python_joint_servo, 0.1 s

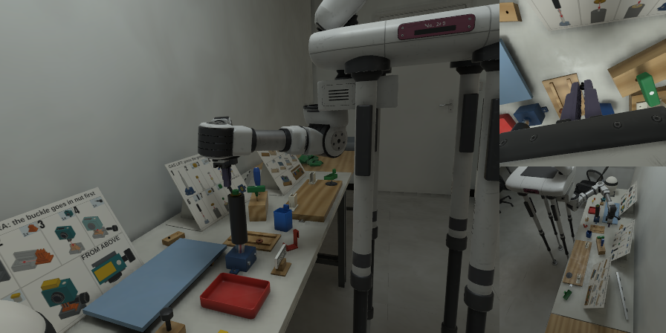R joints -56 97 86 125 82 90 -70, 628 -46 184, 0 1 -100, 1 -100 -1, 7. Torso joints 660. Base. Camera 49 978 517, 41 -88 -23, -91 -41 -7
arm.servo_j([-0.980, 1.686, 1.496, 2.186, 1.436, 1.572, -1.221])
arm.gripper.move(0.007)
torso.move(0.660)
base.move(0.000, 0.000, 0.000)

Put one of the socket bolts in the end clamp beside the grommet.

arm.servo_j([-0.870, 1.697, 1.463, 2.254, 1.404, 1.573, -1.306])
arm.gripper.move(0.000)
torso.move(0.658)
